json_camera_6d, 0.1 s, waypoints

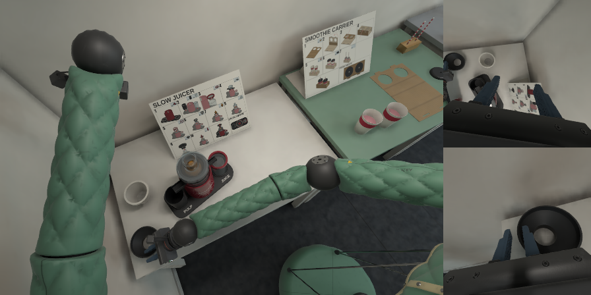R -271 404 829, -72 57 40, -39 -80 45, 22. L -299 -112 599, -34 28 90, -2 -96 29, 67. Base. Camera 972, -5 -47 -88
{"right": {"position": [-0.271, 0.404, 0.829], "rotation": [-0.580, -0.169, -0.797, -0.387, -0.804, 0.452], "gripper": 0.022}, "left": {"position": [-0.299, -0.112, 0.599], "rotation": [-0.939, -0.079, -0.336, -0.024, -0.956, 0.291], "gripper": 0.067}, "base": [0.000, 0.000, 0.000]}

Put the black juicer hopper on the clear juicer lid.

{"right": {"position": [-0.277, 0.409, 0.835], "rotation": [-0.579, -0.164, -0.799, -0.392, -0.803, 0.449], "gripper": 0.022}, "left": {"position": [-0.299, -0.113, 0.599], "rotation": [-0.939, -0.079, -0.336, -0.024, -0.956, 0.291], "gripper": 0.067}, "base": [0.000, 0.000, 0.000]}
